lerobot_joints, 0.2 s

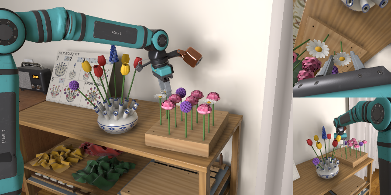R joints -53 5 101 -4 65 21, 473 532 168, 15 10 -98, -56 83 0, 51. Base. Camera 740 -611 570, -28 90 -34, 96 28 -6
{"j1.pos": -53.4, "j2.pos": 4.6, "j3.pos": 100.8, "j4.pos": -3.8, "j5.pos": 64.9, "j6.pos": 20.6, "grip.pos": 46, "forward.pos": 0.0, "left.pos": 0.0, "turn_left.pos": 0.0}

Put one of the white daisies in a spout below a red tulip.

{"j1.pos": -53.4, "j2.pos": 4.6, "j3.pos": 100.5, "j4.pos": -3.8, "j5.pos": 65.3, "j6.pos": 20.5, "grip.pos": 37, "forward.pos": 0.2, "left.pos": -0.1, "turn_left.pos": 0.0}
